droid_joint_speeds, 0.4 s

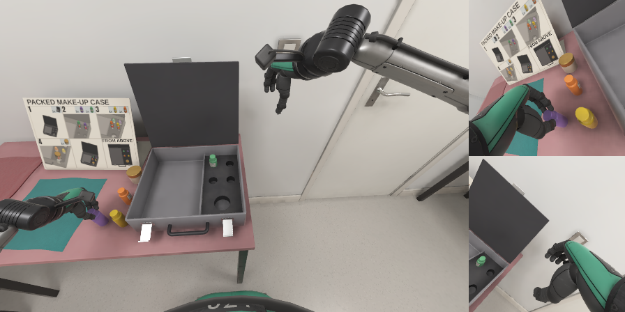R joints 85 54 -70 118 51 -74 55, 525 -131 381, 25 3 -97, 95 17 25, 65, tips 15 6 124, 21 87 125, 4 87 125, -12 88 122, -27 89 109. L joints -26 46 16 116 28 -58 34, 385 436 79, 1 0 -100, -94 -35 -1, 16, tips 16 -30 124, 24 -59 125, 6 -62 126, -10 -40 60, -21 -39 54. Torso joints 352. Base. Head -3 44. Camera 96 -4 610, 69 -4 -72, -5 -100 0

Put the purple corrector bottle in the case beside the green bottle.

[0.00, 0.00, 0.00, 0.00, 0.00, 0.00, 0.00, 0.32, 0.000, 0.000, 0.000, 0.000, 0.000, 0.000, 0.000, 0.000, 0.000, 0.000, 0.000, 0.000, 0.000, 0.000, 0.000, -0.06, 0.18, 0.41, 0.35, 0.34, -0.44, 0.01, 0.99, 0.000, -0.007, -0.004, -0.002, 0.004, 0.000, -0.002, 0.002, -0.002, 0.000, 0.000, -0.004, -0.001, -0.003, -0.005, -0.002, 0.000, 0.000, 0.000, 0.00, 0.00]
